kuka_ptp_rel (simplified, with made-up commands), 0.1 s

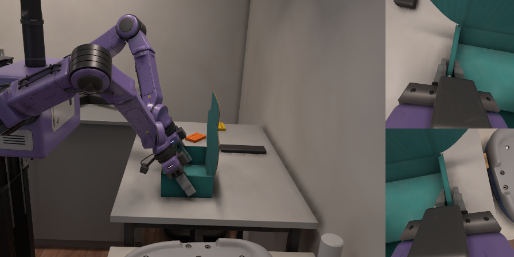R joints 124 15 37 111 -102 -54 116, 553 -106 30, 60 -7 -80, 5 -99 12, 19. L joints 133 7 28 115 -97 -48 127, 529 139 31, 56 16 -81, 12 -99 -11, 19. Torso joints 733. Base. Camera 579 -1174 603, -3 94 -33, 100 5 6

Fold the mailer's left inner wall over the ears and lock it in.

R: PTP_REL {A1 0.06, A2 0.00, A3 0.01, A4 0.08, A5 0.01, A6 -0.04, A7 0.06}
R: GRIP(15.9)
L: PTP_REL {A1 -0.04, A2 -0.07, A3 -0.06, A4 -0.01, A5 -0.05, A6 -0.01, A7 0.11}
L: GRIP(34.1)
